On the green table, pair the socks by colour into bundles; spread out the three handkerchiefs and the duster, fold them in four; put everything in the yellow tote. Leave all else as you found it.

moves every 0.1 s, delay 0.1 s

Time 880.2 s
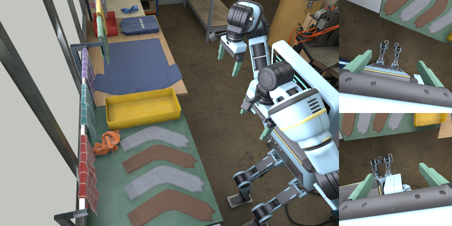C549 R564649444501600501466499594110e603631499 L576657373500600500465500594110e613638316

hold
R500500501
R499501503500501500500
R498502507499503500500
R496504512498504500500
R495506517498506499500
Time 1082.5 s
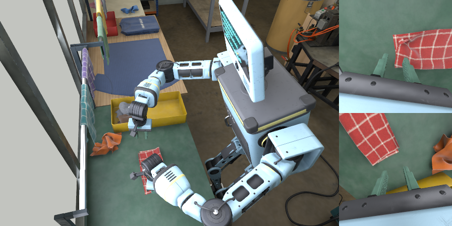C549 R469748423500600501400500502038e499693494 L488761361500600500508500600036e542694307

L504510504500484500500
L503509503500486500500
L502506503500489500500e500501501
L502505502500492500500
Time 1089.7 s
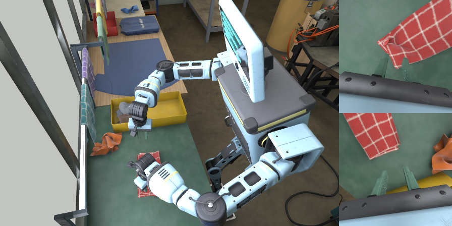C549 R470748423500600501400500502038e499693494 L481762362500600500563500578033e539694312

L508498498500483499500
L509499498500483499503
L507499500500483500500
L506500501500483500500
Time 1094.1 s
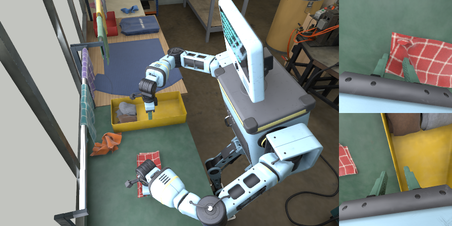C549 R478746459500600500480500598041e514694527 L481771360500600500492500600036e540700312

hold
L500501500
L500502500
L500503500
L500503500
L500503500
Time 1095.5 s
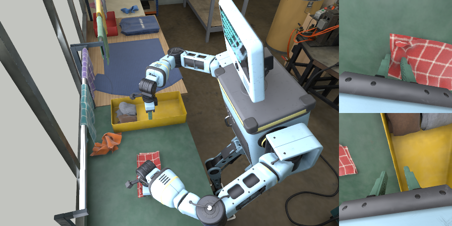C549 R478746459500600500480500598041e514694527 L481773361500600501492499600024e540701313

L500503504
L500504504500500500494
L501503504
L501503503500500499494
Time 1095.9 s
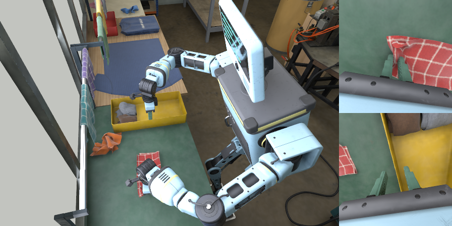C549 R478746459500600500480500598041e514694527 L481773363499600500492500600013e540701314

L500503504
L500503502500500500497
L501503501500500500500
L501503500
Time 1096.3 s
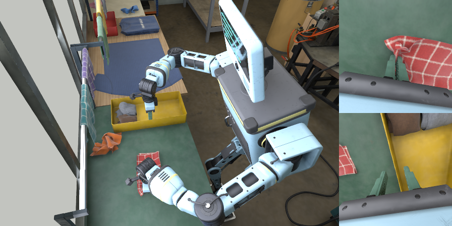C549 R478746459500600500480500598041e514694527 L481773364499600500492500600004e539701315

hold
hold
L501503500500500499509
hold
hold
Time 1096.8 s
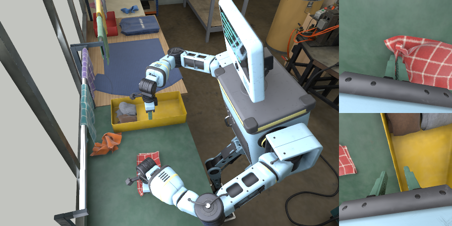C549 R478746459500600500480500598041e514694527 L481773364500600500492500600005e539701315

hold
hold
R500503499
R500506499
R500510498
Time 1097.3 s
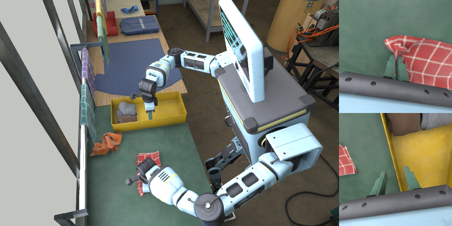C549 R478746459500600500480500598041e514694527 L481773364500600501491499600005e539701315

R499513498
R499516499
R500518499500500500495
R500520499e501504499
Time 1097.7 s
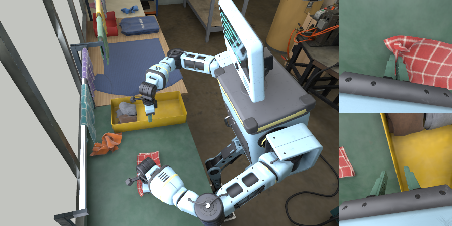C549 R478751459500600500480500598041e514696527 L481773364500600501491499600005e539701315

R500520499500500500495
R500515500500500500495
R500511500
R499505500500500500496
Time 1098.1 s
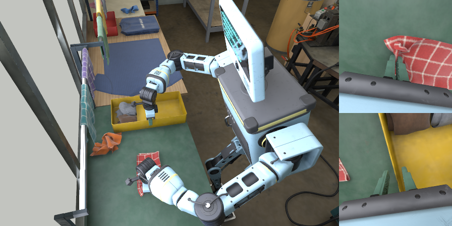C549 R478759459500600500480500598031e514699526 L481773364500600501491499600005e539701315

hold
hold
R500500500500500500495
hold
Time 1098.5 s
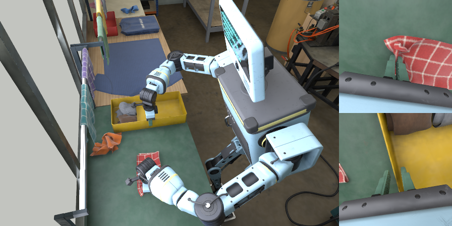C549 R478761459500600500480500598027e514699526 L481773364500600501491499600005e539701315

R500500500500500500495
hold
R499500500500500500495
hold
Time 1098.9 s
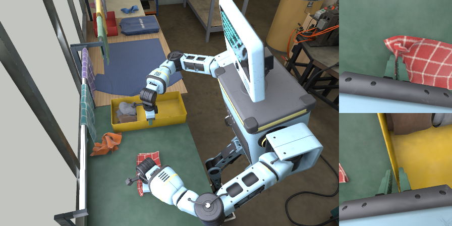C549 R478761459500600500480500598017e514699526 L481773364500600501491499600005e539701315

hold
R500500500500500500496
hold
R500500500500500500497
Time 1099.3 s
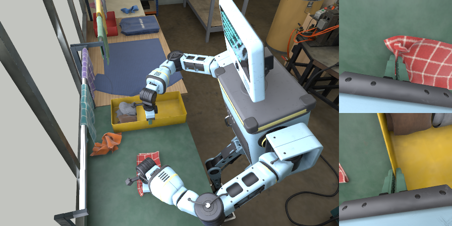C549 R478761459500600500480500598006e514699526 L481773364500600501491499600005e539701315

hold
hold
hold
hold
R500500500499500500504
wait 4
R498500500
R497500501
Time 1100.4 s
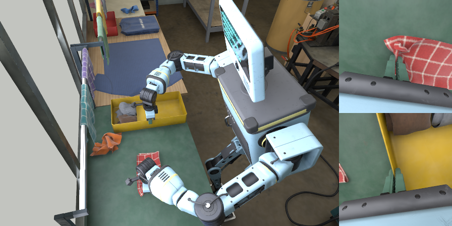C549 R478761459500600500480500598003e514699526 L481773364500600501491499600005e539701315

R495500502499499500500
R494500503
R493500503
R492500504499499500500
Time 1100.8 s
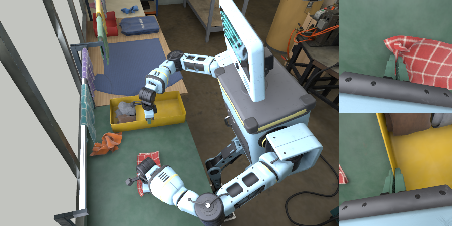C549 R476761460500600500479500598003e514699526 L481773364500600501491499600005e539701315

R492500504499498500500
R492500504
R492500504
R492500504500499500500
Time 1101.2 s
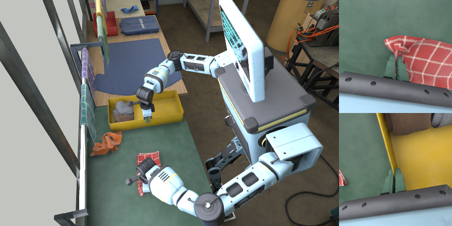C549 R473761461500600500478500598003e514699526 L481773364500600501491499600005e539701315

R493500503
R494500503499499500500
R495500503
R496500502499499500500
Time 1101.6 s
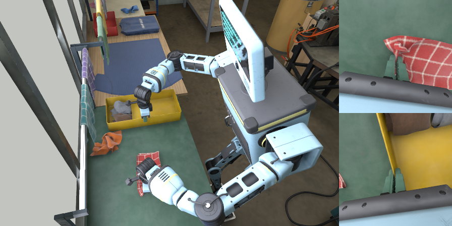C549 R470761463500600500477500597003e514699525 L481773364500600501491499600005e539701315

hold
hold
hold
R500500500499499500510
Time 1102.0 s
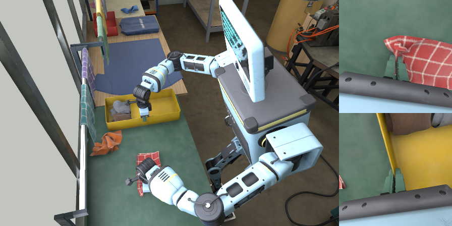C549 R469761463500600500477500597003e514699525 L481773364500600501491499600005e539701315

R500500500499499500507
hold
R500500499500500500500
R500500499500500500520
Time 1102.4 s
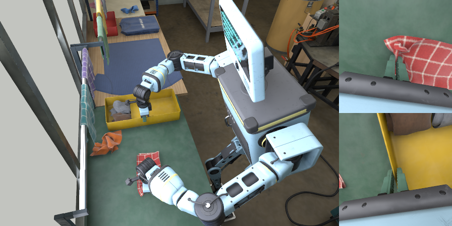C549 R469761463500600499476501597010e514699526 L481773364500600501491499600005e539701315

hold
hold
hold
R500497500500500500504
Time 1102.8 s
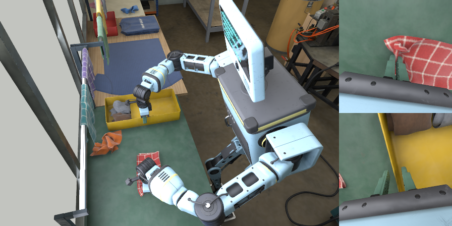C549 R469761463500600499476501597030e514699526 L481773364500600501491499600005e539701315

R500490500
R500480500
R500471500
R500469501500497500507
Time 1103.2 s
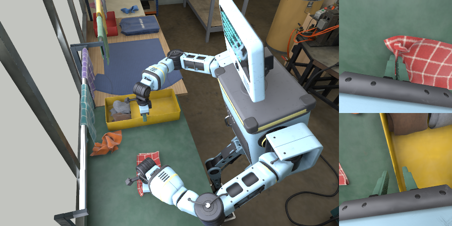C549 R469754463500600499476501597034e514697526 L481773364500600501491499600005e539701315

R500472502500491500500
R499476504500487500506e499487503
R498479506500486500500
R497484506501488500503
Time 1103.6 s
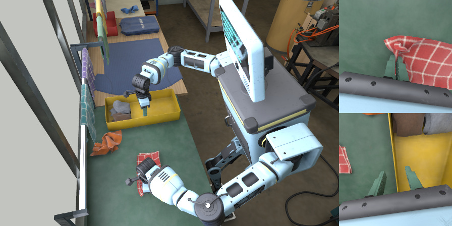C549 R469743465500600499463501593047e514692528 L481773364500600501491499600005e539701315

R498488505500490500500
R498493503500494500500
R499497502
hold
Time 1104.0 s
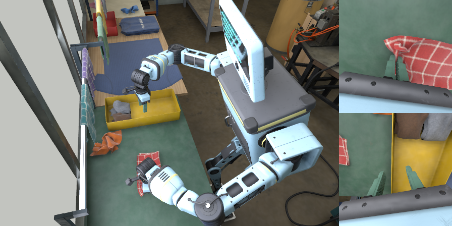C549 R468738466500600499451500587050e514689529 L481773364500600500491499600005e539701315

hold
L500497501
L500493501
L500487503
L500483504499500500500
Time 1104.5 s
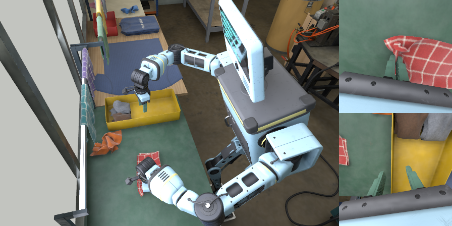C549 R468738467500600499452500588050e514689529 L481772364500600500492500600005e539701315

L500481506
L499481509
L499482510499500500500
L499484512
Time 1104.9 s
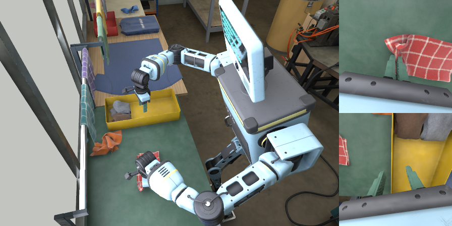C549 R468738467500600499452500588050e514689529 L481765366500600499492501600005e538697316

L499484515498500500500
R500501500500499500500 L499485518498501500500
L499487521497500499500
L499488522e489491520
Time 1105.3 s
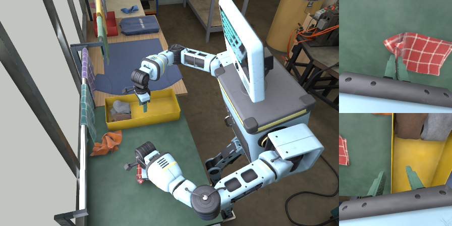C549 R468738466500600499451500587050e514689529 L480757373500600497492503600005e535694320

L498491523498500500500
L498494522498500500500
L499498522496500500500
L499501522496500500500
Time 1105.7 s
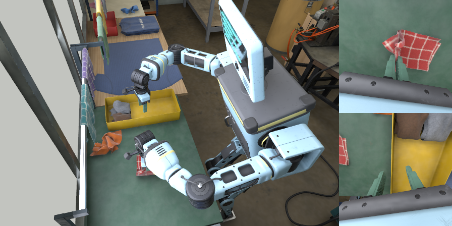C549 R468738466500600499451500587050e514689529 L479753383501600493492507599005e531692329

L499506522495500500500
L499508521495499500500
L499510521495499500500
L499511521495499500500
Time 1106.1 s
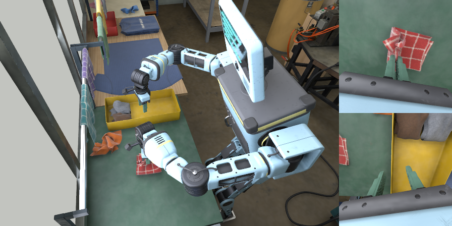C549 R468738466500600499451500587050e514689529 L479754391501599487491513599005e528692340

L499512521495500500500
L499512519495500500500
L499513518496499499500
L499514517496499500500
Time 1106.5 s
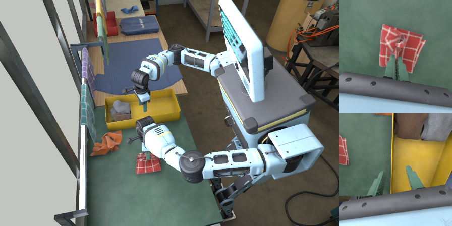C549 R468738467500600499451500587050e514689529 L478760401502598479490521597005e526694354

L499515515496499500500
L500514512497499500500
L500512509498500500500
L499508506
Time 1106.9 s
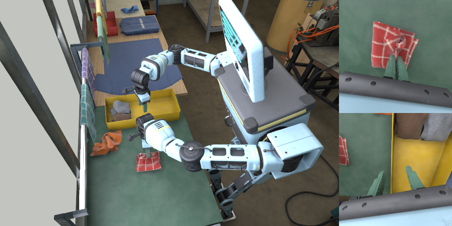C549 R468738467500600499451500587050e514689529 L478766407503596473489527596005e528697366

L500505503499500500500
hold
hold
hold
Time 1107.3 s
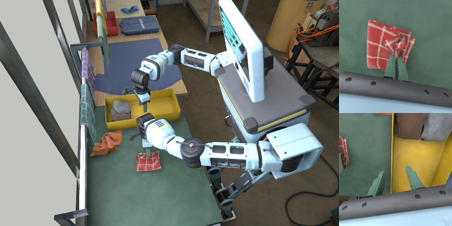C549 R468738466500600499451500587050e514689529 L478768409503596472489528595005e529699370

hold
L499499503503499500510
L499499507505499501519
L499500509507500501500e498497494
L499500510508500501511
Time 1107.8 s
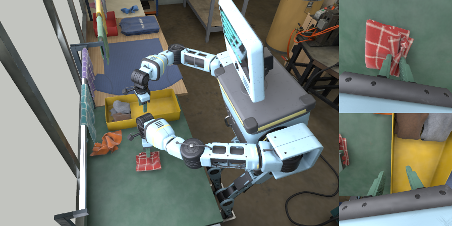C549 R468738467500600499451500587050e514689529 L478768410503597475488525596020e528699369

L498496511509500501500
L499493511509500501504
L499486508509500501500
L500480506508500500500
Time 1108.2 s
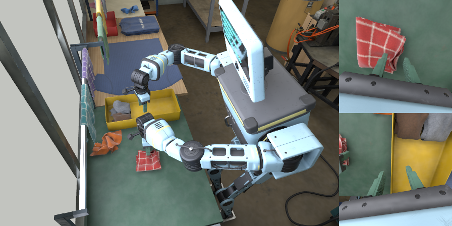C549 R468738467500600499451500587050e514689529 L477766415501599488488512599039e528698365

L500480502506501500500
L500482499
L501484495502501500500
L503485492502502500504
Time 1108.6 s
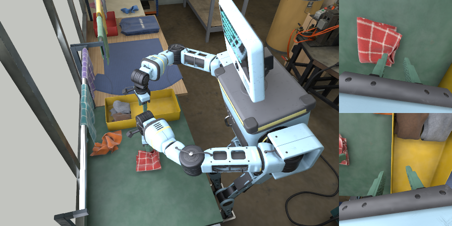C549 R468738466500600499451500587050e514689529 L477758416500600497489503599039e527695359

L504485488
L504486486501502500500
L505488485
L506490484501501500500
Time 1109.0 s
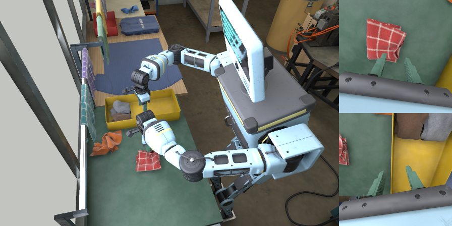C549 R468738466500600499451500587050e514689529 L478752412500600499491501600043e526693351

L505492486501501500500e500494482
L503495489
L502497494
hold
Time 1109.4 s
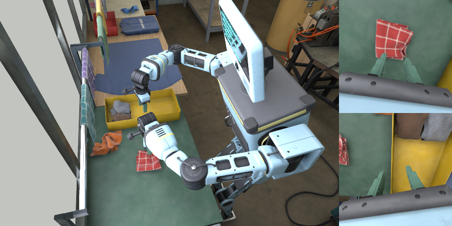C549 R468738466500600499451500587050e514689529 L480748406500600500493500600043e527691343

hold
hold
L500504500500501500495
L500508500500502500482
L501512499500503500500
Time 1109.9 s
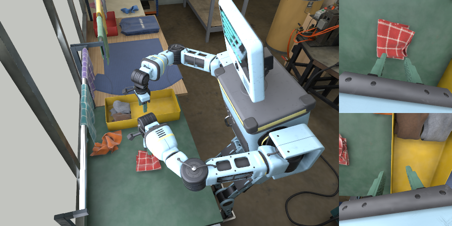C549 R468738467500600499451500587050e514689529 L481749405500600500493500600043e527691343

L501515499500503500467
L502519499500504500500
L503521500500504500460
L502521501500504500467
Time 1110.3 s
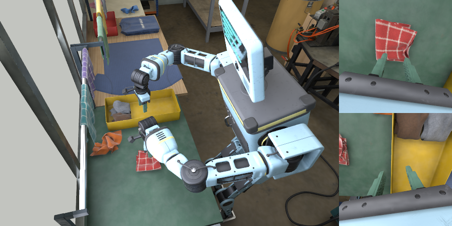C549 R468738466500600499451500587050e514689529 L481754405500600500497500600040e528694343

L502521501500503500500
L503523502
L502522503
L502516506
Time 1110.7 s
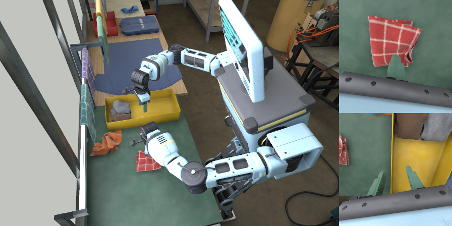C549 R468738467500600499451500587050e514689529 L482764405500600500502500600000e529700344

L502510510e499502510
L502506517
L502503522
L502502525
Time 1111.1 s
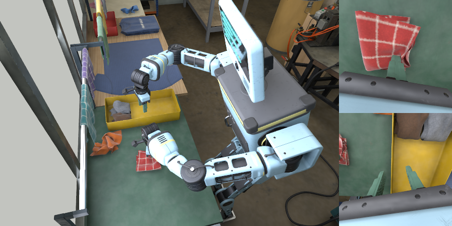C549 R468738466500600499451500587050e514689529 L483770410500600500502500600000e529702348

L502501524
L501500519
L501498513
L500490506
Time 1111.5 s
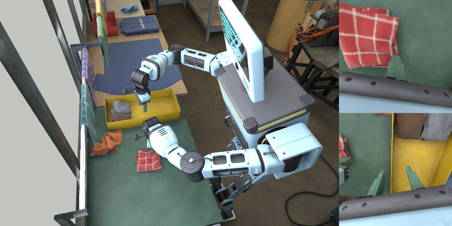C549 R468738467500600499451500587050e514689529 L484770420500600500502500600000e528702358

L499481502
L498477500
L498478499
L498480497e497486496
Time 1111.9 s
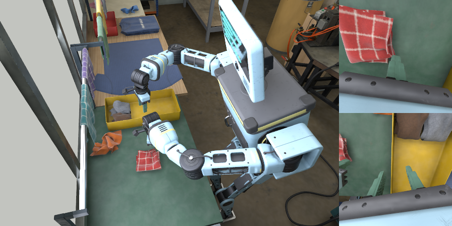C549 R468738466500600499451500587050e514689529 L483765421500600500502500600000e528699358

L499482494e496487494
L499484490
L500486487
L499485484
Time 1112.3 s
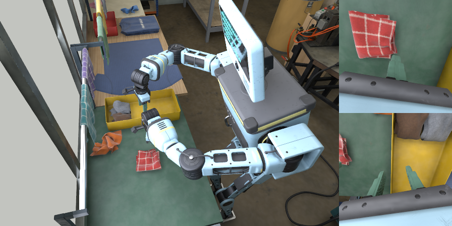C549 R468738467500600499451500587050e514689529 L483756419500600500502500600000e526695355

L500487481
L500490480
L500492481
L500494484
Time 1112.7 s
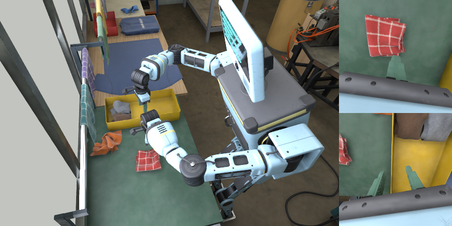C549 R468738466500600499451500587050e514689529 L483750411500600500502500600000e527692347

L500496488
L500498494
L500499498
hold
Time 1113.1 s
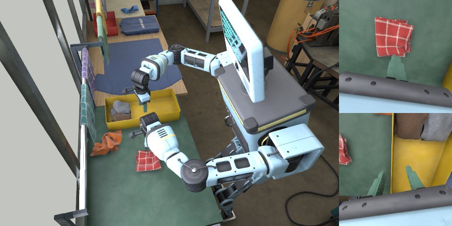C549 R468738466500600499451500587050e514689529 L483748406500600500502500600000e527692342

hold
R501500494500502500500 L501498494500502500510
R502500488500503500500 L502496487500504501509
R502501481500504500500 L502493479500506502500
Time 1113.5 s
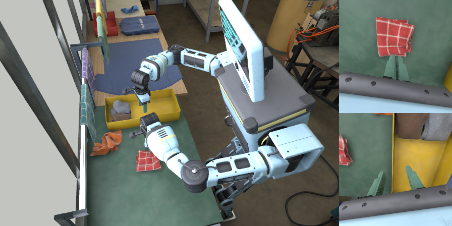C549 R468738465500600499453500588050e513689528 L483747404500600500504500600010e527691341

R502503476500506500500 L503491474500508503507e505492472
R503505471500507500500 L504490471500509503500
R503505469500507500500 L504490469501510503507
R504506468500507499500 L503490469501511503500
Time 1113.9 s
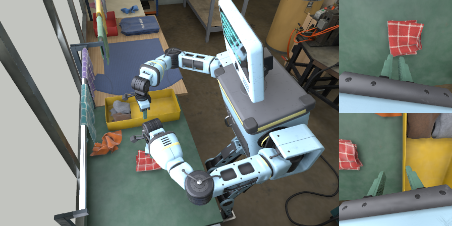C549 R470740454499600500461500592050e509691522 L485744393496600501516500599021e530689330

R504507467500507499500 L503491471500511504504
R504509467500507500500e489504475 L504492473501510504500
R504510467500507500500e490503474 L504493474501511503504
R504511465500507500500 L503494475502511503500
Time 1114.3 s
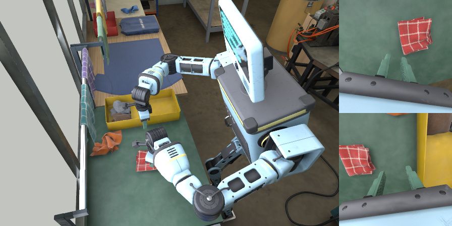C549 R472743440500600500471500596050e504694511 L486740380490599503532500595030e535687316

R505513464500507500500 L503494476502511503504
R505515466500507500500 L503495477502511503500
R504515468500506500500 L503495478501511503504
R503518473500506501500 L502495480501511503500
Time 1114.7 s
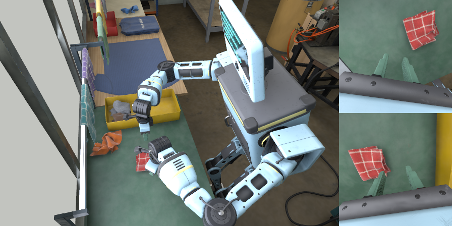C549 R474749425501600500481500598050e501697498 L488737370486599508548500588038e542686306

R503520477499506501500 L500495482502511504505
R502523482499504500500 L499495484503511505500
R501525487500502500500 L499495485504511505505e516499483
R501527491 L498495487505510506500e516498484
